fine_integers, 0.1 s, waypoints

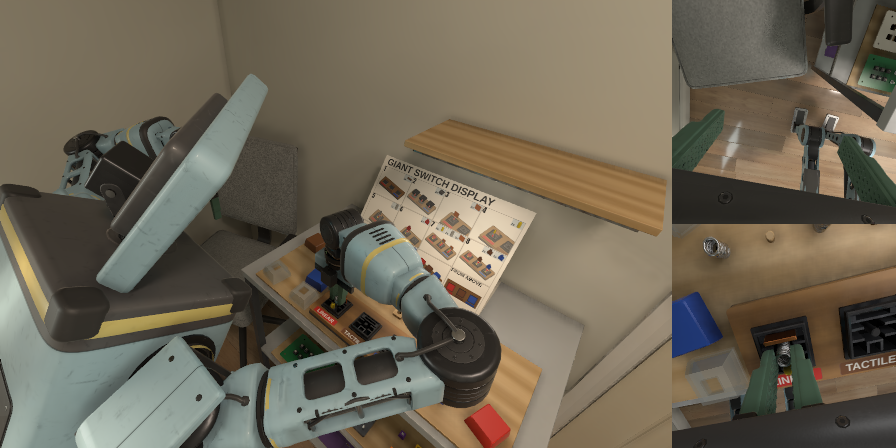R 442 -170 67, 0 0 -100, 0 -100 0, 14. L 383 309 122, 0 0 -100, 0 -100 0, 110. Base. Camera 58 -479 658, 61 52 -60, 67 -74 5
44209,-16992,6701,31388,-21,75,1405,38303,30883,12165,31410,23,4,11000,0,0,0

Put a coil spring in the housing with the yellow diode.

44211,-16992,6101,31420,67,-43,1160,38348,30908,12169,31410,26,10,11000,9,-9,-2
